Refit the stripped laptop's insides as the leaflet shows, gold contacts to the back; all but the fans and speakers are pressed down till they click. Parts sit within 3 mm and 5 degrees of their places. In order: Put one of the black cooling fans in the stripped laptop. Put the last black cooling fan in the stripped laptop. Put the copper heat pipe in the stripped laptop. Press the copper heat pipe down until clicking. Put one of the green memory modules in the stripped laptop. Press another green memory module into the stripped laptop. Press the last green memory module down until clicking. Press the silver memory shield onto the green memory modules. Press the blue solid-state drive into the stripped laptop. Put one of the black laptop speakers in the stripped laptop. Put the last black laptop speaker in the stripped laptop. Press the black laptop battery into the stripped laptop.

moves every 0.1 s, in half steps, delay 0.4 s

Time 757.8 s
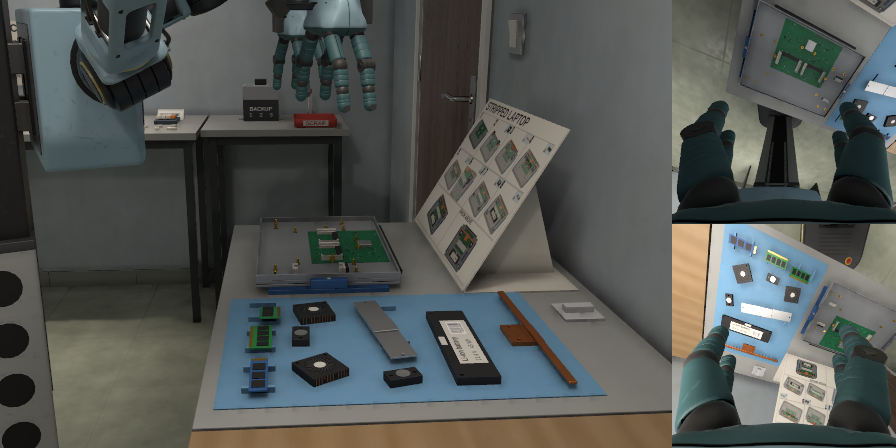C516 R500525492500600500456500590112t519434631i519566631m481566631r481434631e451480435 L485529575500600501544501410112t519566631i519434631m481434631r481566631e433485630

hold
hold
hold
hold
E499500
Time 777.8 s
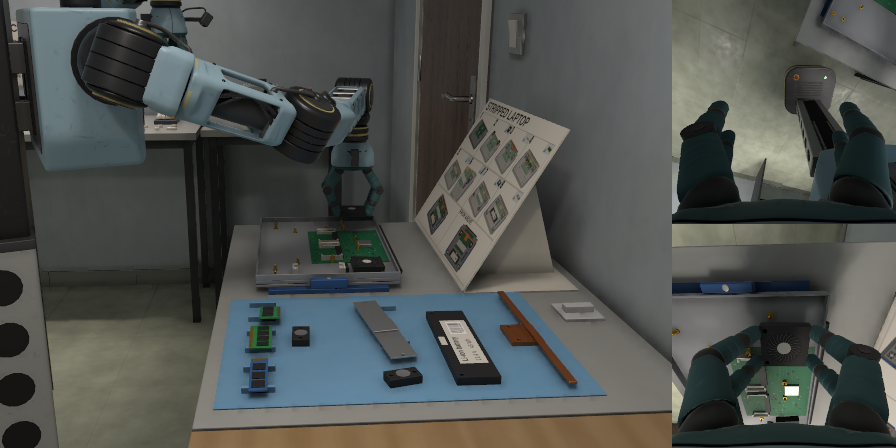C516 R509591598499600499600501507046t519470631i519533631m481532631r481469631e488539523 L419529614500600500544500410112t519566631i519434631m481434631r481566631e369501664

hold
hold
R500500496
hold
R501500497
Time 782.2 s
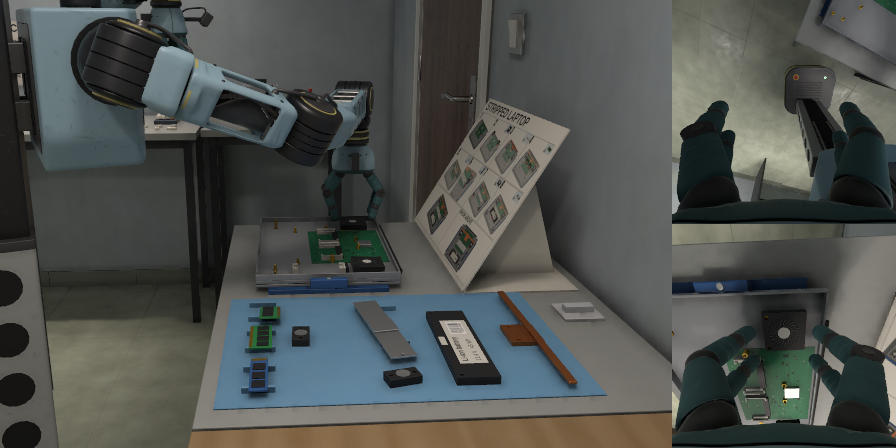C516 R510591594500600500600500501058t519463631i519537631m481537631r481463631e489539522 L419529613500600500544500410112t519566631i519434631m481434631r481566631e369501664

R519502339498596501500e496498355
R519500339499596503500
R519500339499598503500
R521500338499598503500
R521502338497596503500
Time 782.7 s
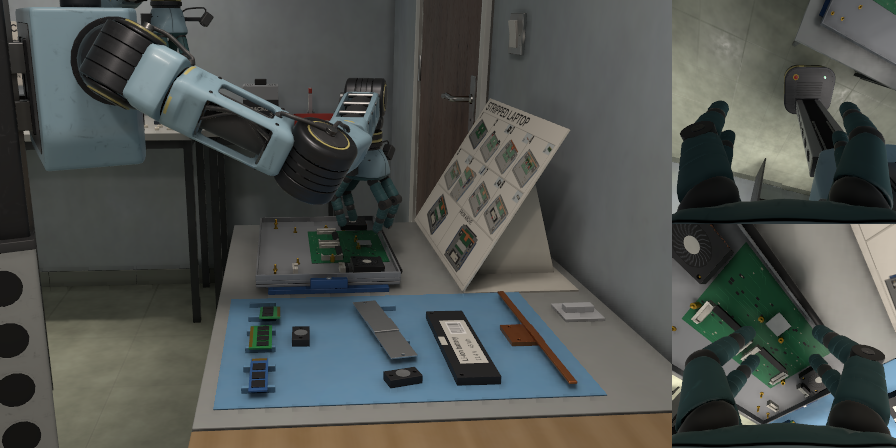C516 R515588561501600501578500437058t519463631i519537631m481537631r481463631e493546491 L419529613500600500544500410112t519566631i519434631m481434631r481566631e369501664

R519502339497596503500
R519500339498596501500
R522498340498598501500
R540498359498600501500
R572498389498604501500
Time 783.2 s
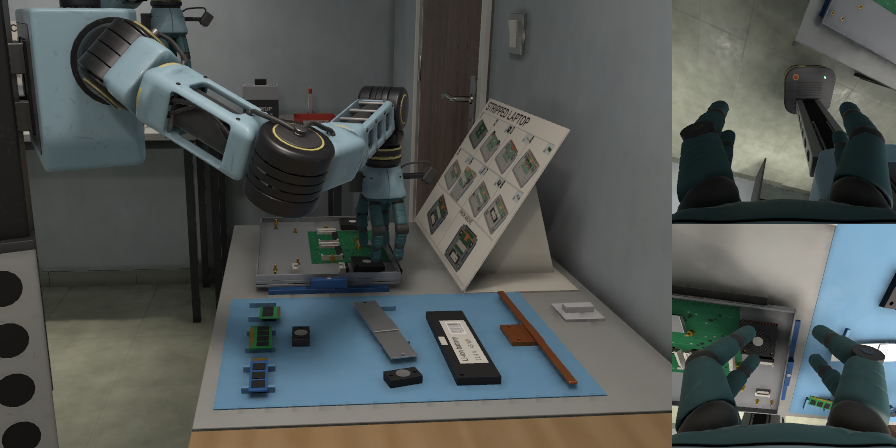C516 R519588525500600501514501401058t519463631i519537631m481537631r481463631e486542459 L419529613500600500544500410112t519566631i519434631m481434631r481566631e369501664

R608498431498604501500
R636500469498600501500
R650502498497596499500
R653502512497594499500
R632508516497582499500
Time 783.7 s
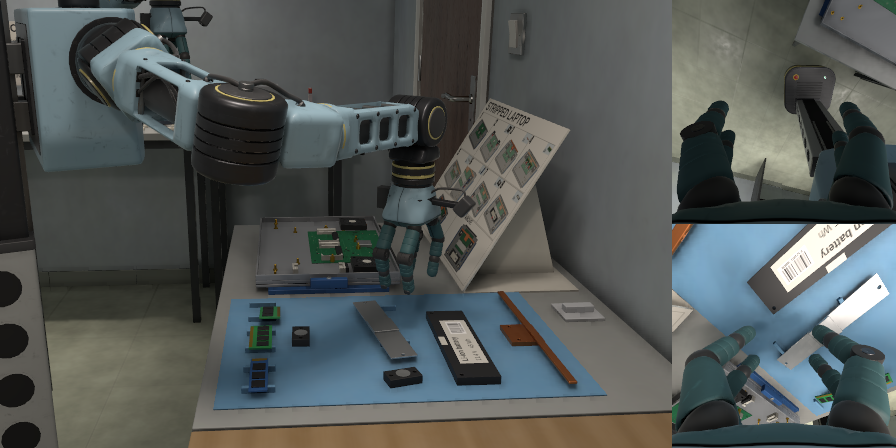C516 R530588494500600501439501421058t519463631i519537631m481537631r481463631e475528440 L419529613500600500544500410112t519566631i519434631m481434631r481566631e369501664

R598520514497562497500
R560524510497538497500
R528516506
R508506503499506496500
R499500503499500496500
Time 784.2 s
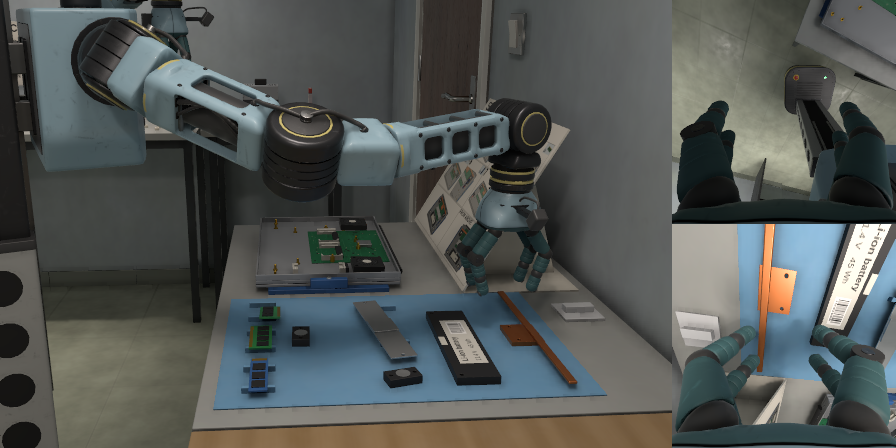C516 R562589492498600502402498481058t519463631i519537631m481537631r481463631e490537462 L419529613500600500544500410112t519566631i519434631m481434631r481566631e369501664

hold
hold
hold
hold
hold
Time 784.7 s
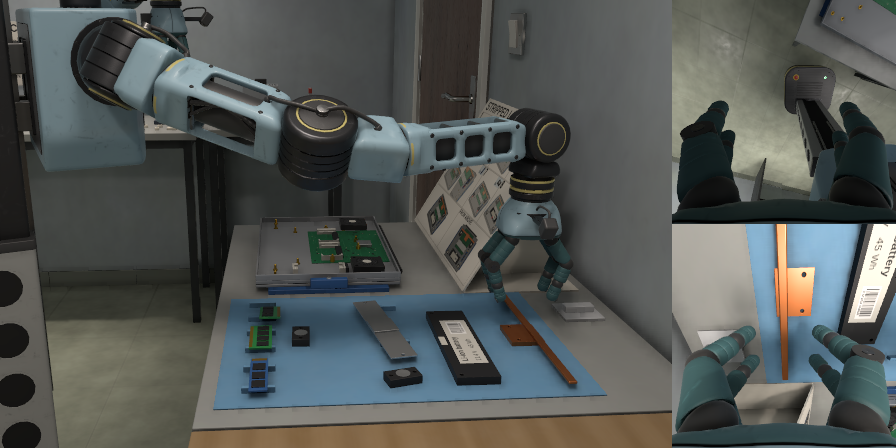C516 R568592493500600501400500494058t519463631i519537631m481537631r481463631e494537472 L419529613500600500544500410112t519566631i519434631m481434631r481566631e369501664

R498498501
hold
R498500501t500512500i500488500m500488500r500512500
R496504501
R496506501t500512500i500488500m500488500r500512500
R497506503t500505500i500495500m500495500r500505500
R497506503t500510497i500483495m500483495r500516495
R497506503t500504500i500495500m500495500r500504500
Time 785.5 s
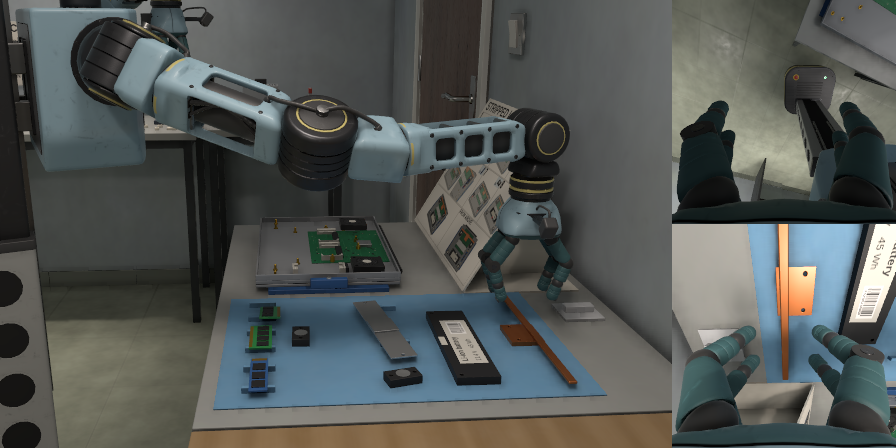C516 R568592493500600500400500493053t519466631i519535631m481535631r481465631e494537472 L419529613500600500544500410112t519566631i519434631m481434631r481566631e369501664

R496506501t500503500i500494499m500494499r500505499
R496506501t500516494i500476489m500476489r500524489
R498506501500498500500t500500501i500501501m500502501r500499501
R499506503i500507503
R499506503m500512505r500488505
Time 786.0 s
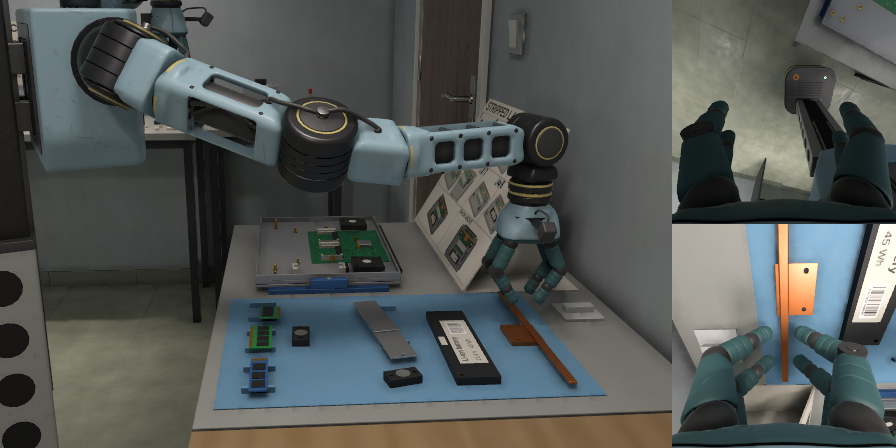C516 R568594494500600500400500493020t519481629i519517629m481517629r481483629e494537473 L419529613500600500544500410112t519566631i519434631m481434631r481566631e369501664

R497506503
R496512501
R496520501
R497526499
R497526499
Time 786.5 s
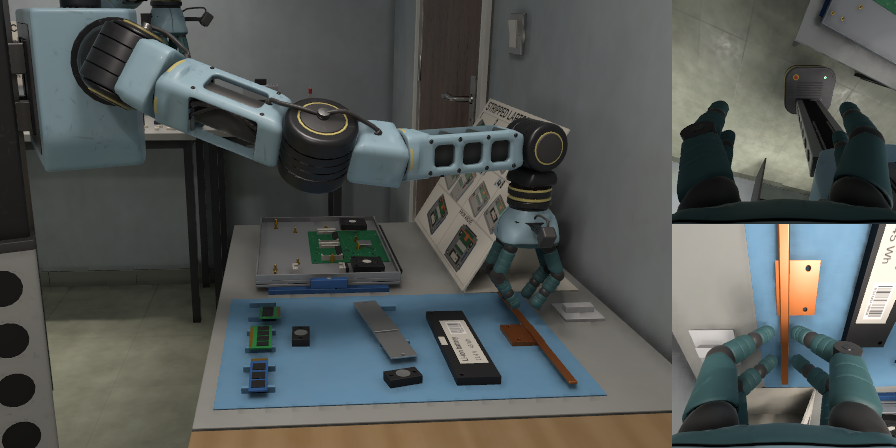C516 R568596495500600500400500492018t519482631i519516630m481517630r481483630e494538473 L419529613500600500544500410112t519566631i519434631m481434631r481566631e369501664

R498522501
hold
hold
hold
hold
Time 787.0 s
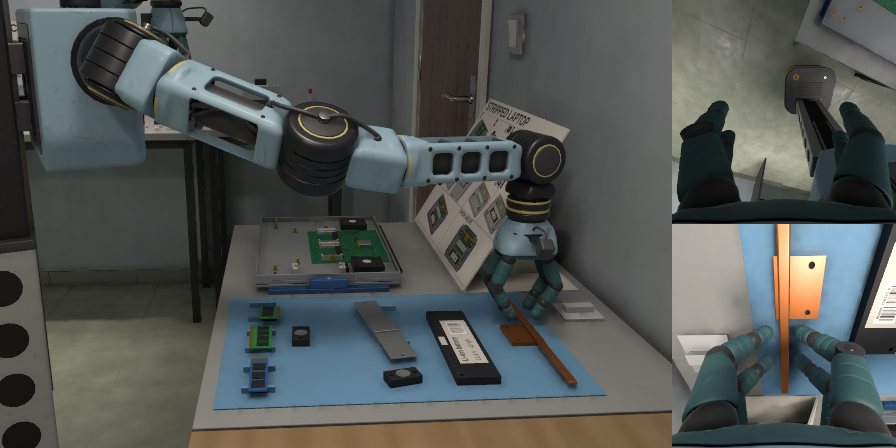C516 R568601495500600500400500492021t519481631i519519631m481519631r481481631e494539475 L419529613500600500544500410112t519566631i519434631m481434631r481566631e369501664

Rt500505500i500495500m500495500r500505500
hold
R497502499t500505500i500495500r500505500
Rt500505500i500495500m500494500r500505500
Rt500505500i500495500m500494499r500505500
Rt500505500i500495500m500493499r500505500
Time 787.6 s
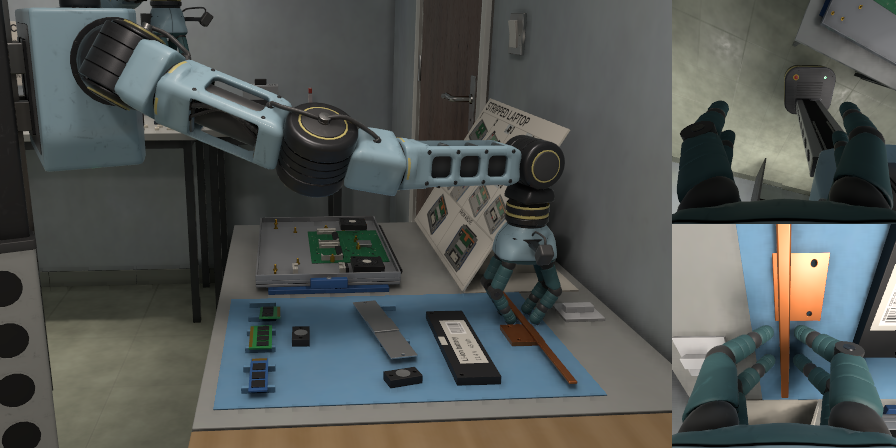C516 R568602495500600500400500492017t519483631i519517631m481518631r481483631e494539475 L419529613500600500544500410112t519566631i519434631m481434631r481566631e369501664

Rt500499500i500500499m500493499r500505500
Rt500501499i500498499m500499499r500501499
Rt500509496i500485494m500488495r500512494
Rt500517492i500474487m500476487r500523487
Rt500521489i500467480m500468481r500530481
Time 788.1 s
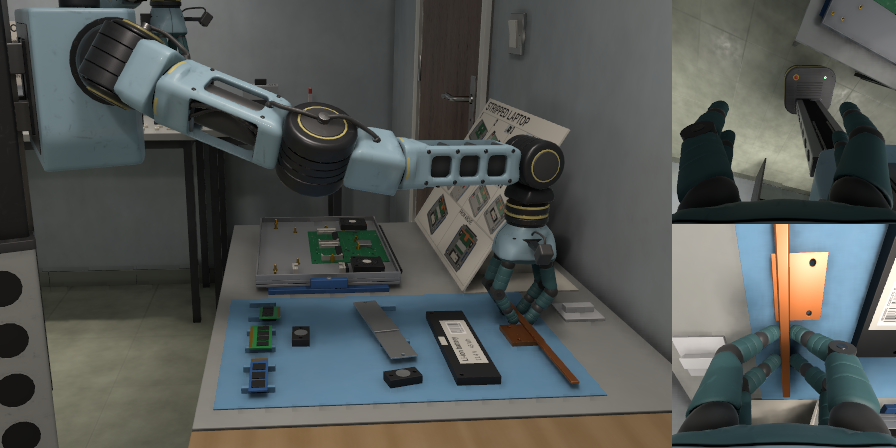C516 R568602495500600500400500492008t519489632i519513632m481514632r481489631e494539475 L419529613500600500544500410112t519566631i519434631m481434631r481566631e369501664

Ri500468481r500529482
R499498498m500470482
R499490498
R499478498
R497464499
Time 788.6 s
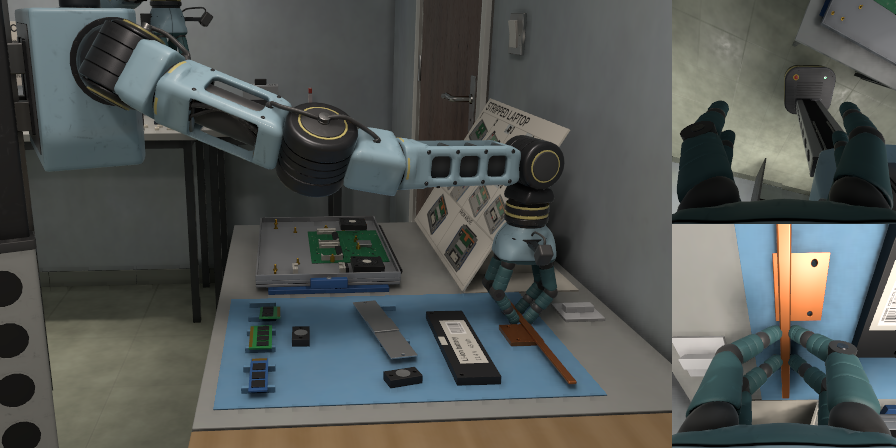C516 R568602495500600500400500492005t519491630i519512631m481512631r481491630e494539475 L419529613500600500544500410112t519566631i519434631m481434631r481566631e369501664

R496464500
R496476501
hold
hold
hold
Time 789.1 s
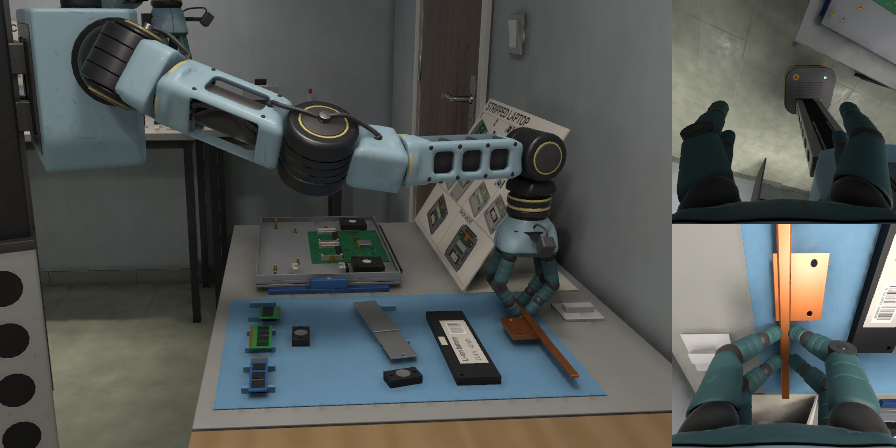C516 R568598495500600500400500492005t519491630i519512631m481512631r481491630e494539474 L419529613500600500544500410112t519566631i519434631m481434631r481566631e369501664

hold
hold
R496496501
hold
R496496501
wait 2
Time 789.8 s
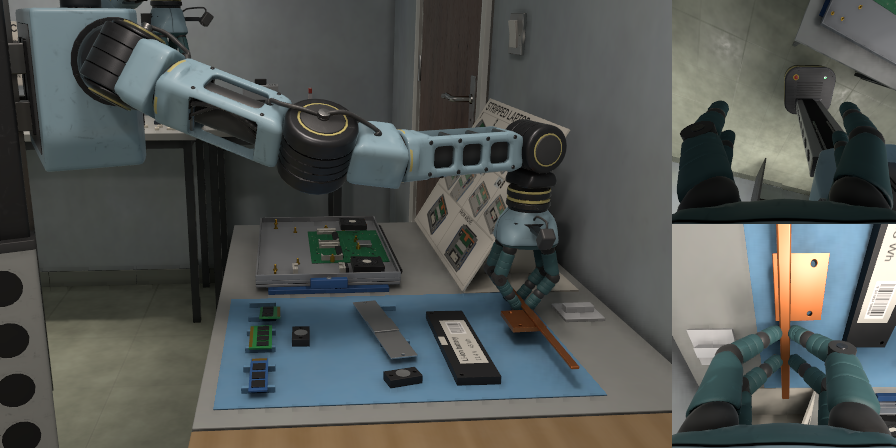C516 R568596495500600500400500492005t519491630i519512631m481512631r481491630e494538473 L419529613500600500544500410112t519566631i519434631m481434631r481566631e369501664

hold
R484472498
R466450496
R426448493
R386466490498500501500
R356482489498500501500
R346492493
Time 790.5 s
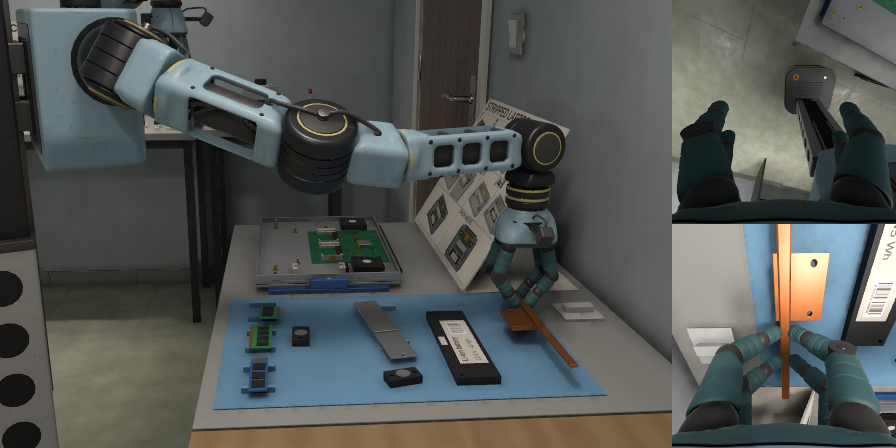C516 R567595495500600500400500492005t519491630i519512631m481512631r481491630e494538472 L419529613500600500544500410112t519566631i519434631m481434631r481566631e369501664

R348498514
R362500543
R395500583500500504500
R431500618i500468480
R462500640
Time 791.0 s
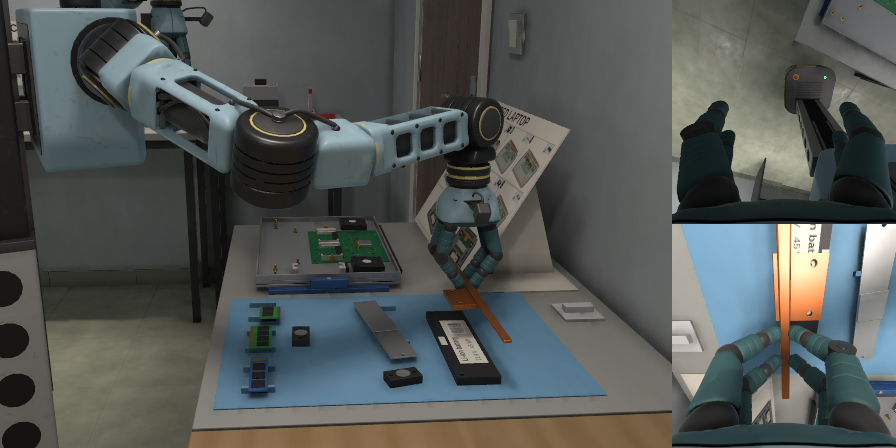C516 R544588493502600499400502492005t519491630i519512631m481512631r481491630e481536448 L419529613499600500544500410112t519566631i519434631m481434631r481566631e369501664

R476500650
R483498651
R483498651e549534627
R482496649e544516627
R484498649e540496626
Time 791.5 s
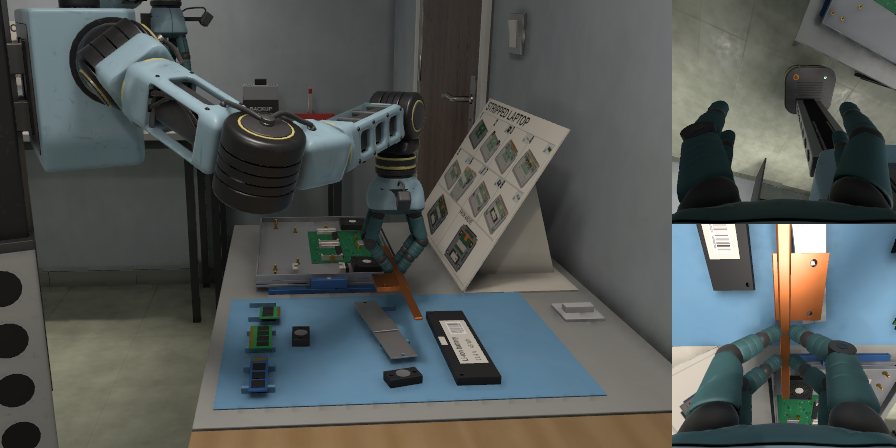C516 R522588512501600499400500492005t519491630i519511631m481512631r481491630e480539449 L419529613500600500544500410112t519566631i519434631m481434631r481566631e369501664

R484498649500502500500e531488630
R486498648
R485500646
R486504637
R489516606
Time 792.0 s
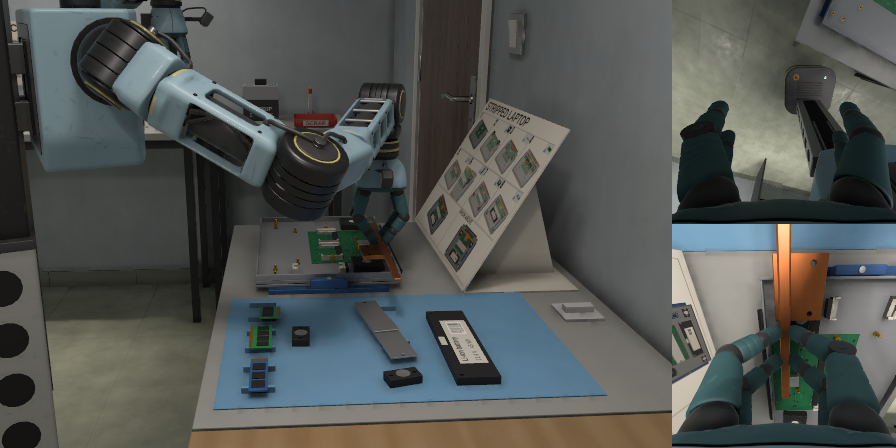C516 R519588547500600498400499492005t519491630i519511631m481512631r481491630e491547478 L419529613500600500544500410112t519566631i519434631m481434631r481566631e369501664

R492524570
R496522534
hold
hold
hold
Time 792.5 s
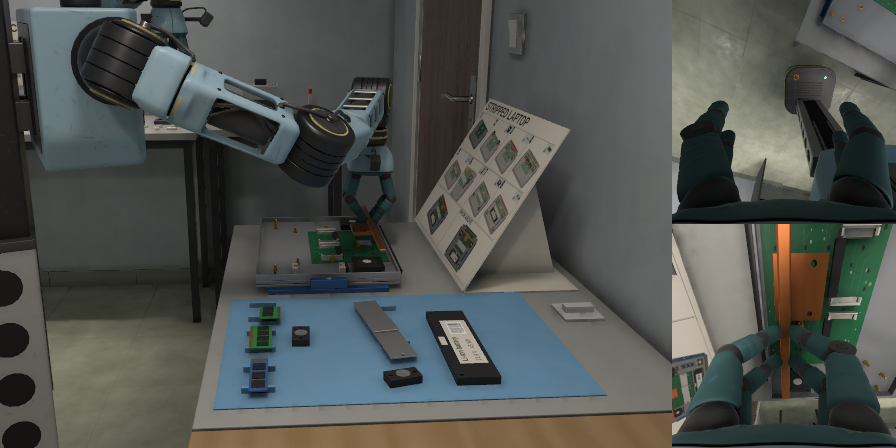C516 R516589579499600497400499493005t519491630i519511631m481512631r481491630e492543508 L419529613500600500544500410112t519566631i519434631m481434631r481566631e369501664

hold
hold
hold
hold
R500500496
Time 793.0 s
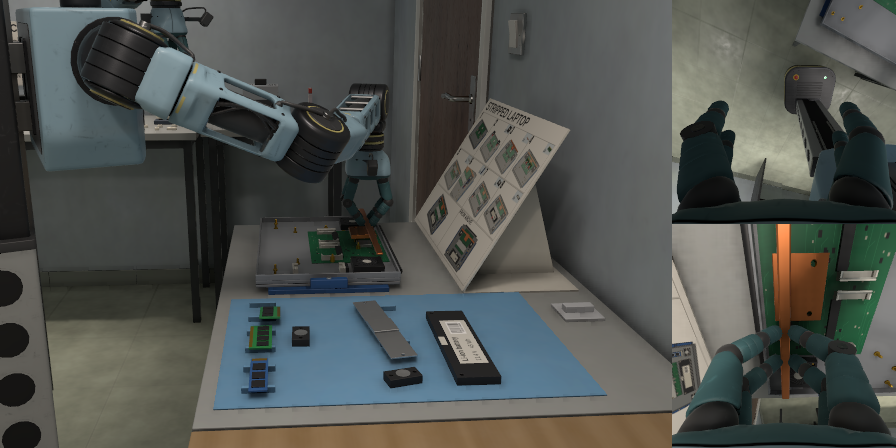C516 R516592583500600498400499493005t519491630i519511631m481512631r481491630e491543512 L419529613500600500544500410112t519566631i519434631m481434631r481566631e369501664

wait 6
R499502498
R501506497499498498500t500519490i500467479m500471483r500528483
R499510496
R499510496
R499510496
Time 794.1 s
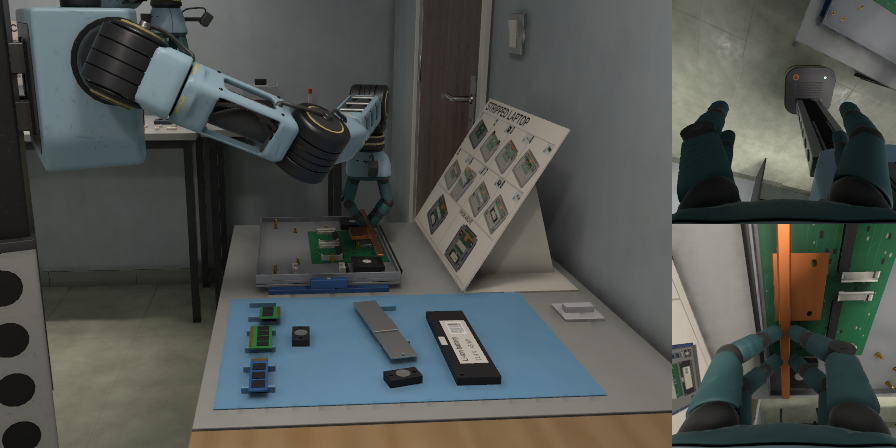C516 R516592583500600499400499493005t519491630i519511631m481512631r481491630e491544511 L419529613500600500544500410112t519566631i519434631m481434631r481566631e369501664

R499508498
R499508498
R499506498
hold
hold
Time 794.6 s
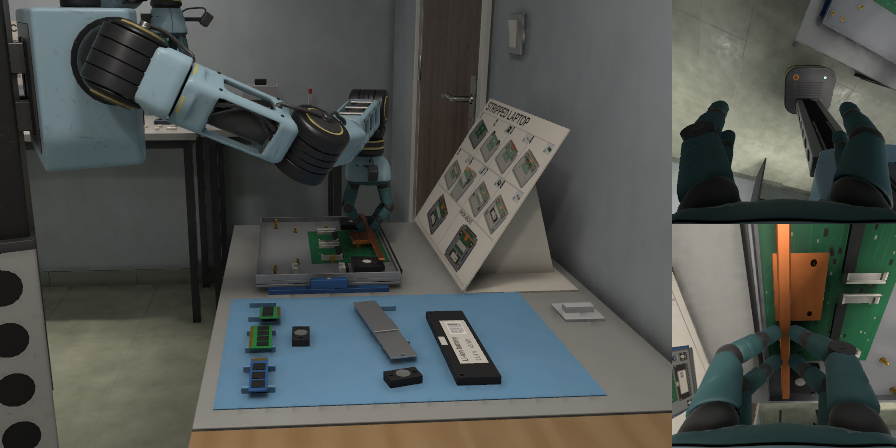C516 R516595583500600498400500493005t519491630i519511631m481512631r481491630e491544511 L419529613500600500544500410112t519566631i519434631m481434631r481566631e369501664

Rt500515493i500474485m500477488r500522488
Rt500505498i500491496m500492497r500508497
Rt500499500i500501500m500501500r500499500
Rt500497500i500503500m500503500r500497500
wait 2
R499498496
R497484493
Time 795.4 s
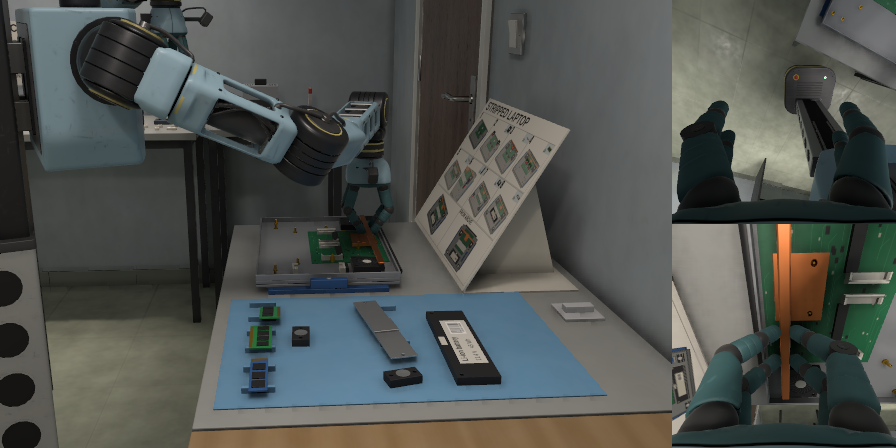C516 R516595583500600498400500493008t519489631i519513631m481514631r481489631e491545511 L419529613500600500544500410112t519566631i519434631m481434631r481566631e369501664

R496472484t500499500m500499500r500499500
R489474468r500498500
R484486450503500501500t500498500
R480496439m500501500
R480500439m500501500
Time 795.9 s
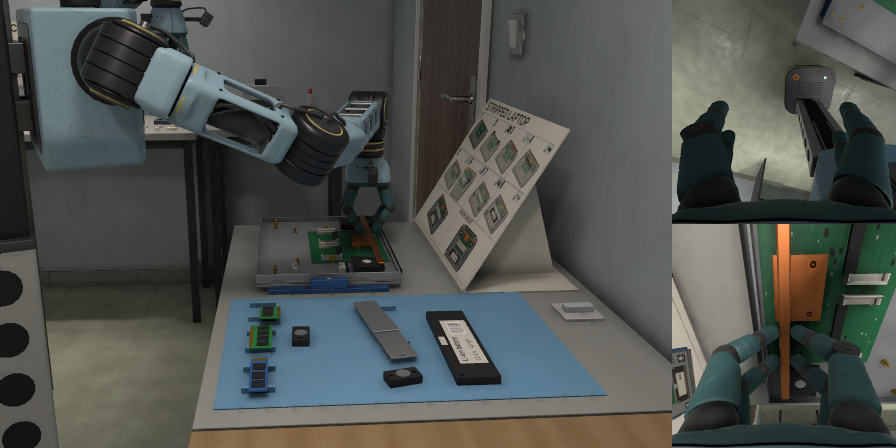C516 R516594582500600498400500493011t519487631i519515631m481515631r481488631e491545511 L419529613500600500544500410112t519566631i519434631m481434631r481566631e369501664

R484508448
R486516460500500500500r500499500
R491520478
R495524487r500499501
R497528493i500498500m500499500
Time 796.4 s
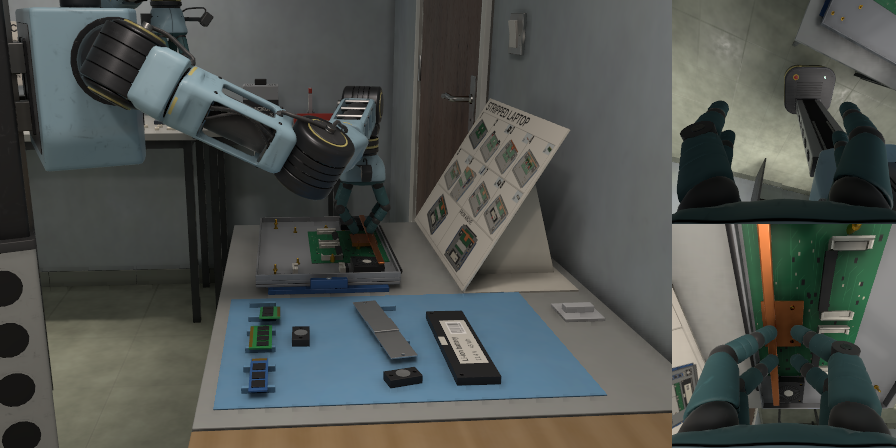C516 R513592571500600500400500493013t519485631i519515631m481515631r481486631e492547500 L419529613500600500544500410112t519566631i519434631m481434631r481566631e369501664

R499534492t500505499i500490496m500491497r500508497
R500534494t501511497i500481492m500482492r500516493
R502530495t500513494i500476487m500476487r500521489
Rt500508496i500481491m500482491r500514493
R509522494t500501500i500489495m500490496r500503499
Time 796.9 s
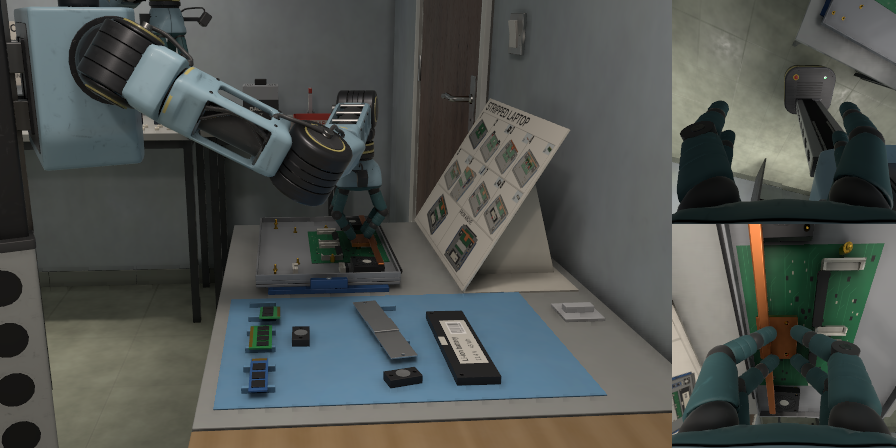C516 R511594568502600499400502492012t518486629i519514631m481515631r481488630e492548495 L418529613500600500544500410112t519566631i519434631m481434631r481566631e369501664

R513506495t500496503i500494499m500495499r500499501
R511488496t500494503i500497500m500498500r500497502
R511470496t500493504i500499501m500499501r500495503
R507454495t500494502i500499500m500500501r500495502
R500458496t500495502i500506502m500506502r500491504
